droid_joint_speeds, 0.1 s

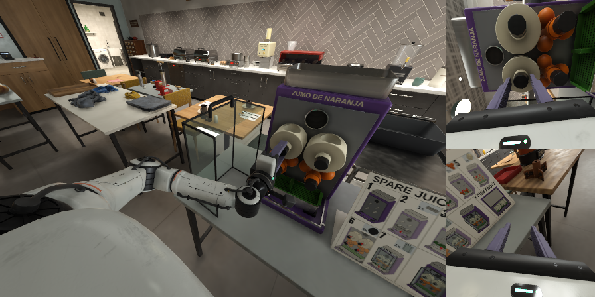R joints -24 26 -14 127 144 69 99, 404 -373 70, 69 -49 -53, -72 -55 -43, 56. L joints 47 42 -75 115 -34 -73 5, 614 181 285, 100 8 0, 1 -9 -100, 52. Torso joints 396. Base. Head 40 36. Camera 137 56 620, 62 52 -59, 64 -77 0

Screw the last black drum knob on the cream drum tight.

[0.00, 0.00, 0.00, 0.00, 0.00, 0.00, 0.00, 0.56, -0.53, -0.20, 0.64, -0.02, -0.16, 0.23, 1.78, 0.59, -0.001, 0.000, 0.000, 0.00, 0.00, 0.00]
